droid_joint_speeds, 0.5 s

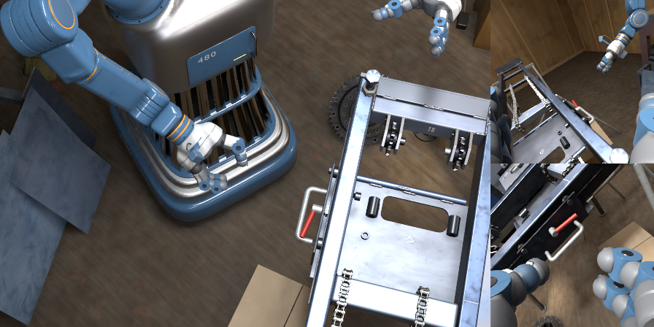R joints 30 39 12 136 147 42 -79, 477 -153 863, 75 41 -52, 9 -84 -54, 40, tips 0 -32 115, 15 31 116, -15 31 116. L joints 39 34 2 96 57 89 -69, 460 270 1028, 26 -96 -8, -92 -22 -32, 115, tips 0 72 116, 15 -71 117, -15 -71 117. Torso joints 137. Camera 1036 -432 2314, -35 20 -92, 51 86 -1

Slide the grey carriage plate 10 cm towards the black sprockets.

[-0.45, 0.34, -0.09, -0.44, 0.36, -0.44, 0.57, 0.64, 0.000, 0.001, -0.001, 0.000, -0.002, 0.000, 0.000, -0.002, 0.000, 0.00, 0.00, 0.00, 0.00, 0.00, 0.00, 0.00, 0.00, 0.000, 0.000, 0.000, 0.000, 0.000, 0.000, 0.000, 0.000, 0.000, 0.001]
